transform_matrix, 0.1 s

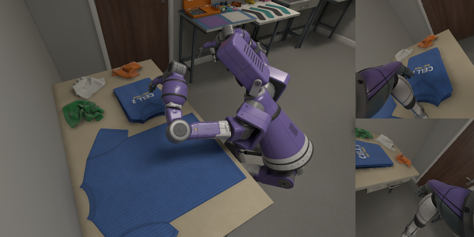R 524 -257 983, 0 0 -100, 100 0 0, 96, tips 15 -12 123, 21 106 124, 4 106 125, -13 107 122. L 569 192 973, 0 0 -100, -100 0 0, 96, tips 15 12 123, 21 -106 124, 4 -106 125, -13 -107 122. Base. Camera 28 884 1697, 36 -58 -73, -84 -55 2
right matrix: 0.000 1.000 0.001 0.524 1.000 0.000 0.001 -0.257 0.001 0.001 -1.000 0.983; gripper: 0.096; thumb: 0.015 -0.012 0.123; index: 0.021 0.106 0.124; middle: 0.004 0.106 0.125; ring: -0.013 0.107 0.122
left matrix: 0.000 -1.000 0.000 0.569 -1.000 0.000 0.001 0.192 -0.001 0.000 -1.000 0.973; gripper: 0.096; thumb: 0.015 0.012 0.123; index: 0.021 -0.106 0.124; middle: 0.004 -0.106 0.125; ring: -0.013 -0.107 0.122
base: 0.000 0.000 0.000

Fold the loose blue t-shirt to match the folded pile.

right matrix: 0.000 1.000 0.000 0.524 1.000 0.000 0.000 -0.257 0.000 0.000 -1.000 0.983
left matrix: 0.000 -1.000 0.000 0.569 -1.000 0.000 0.000 0.193 0.000 0.000 -1.000 0.973
base: -0.003 0.032 -0.039
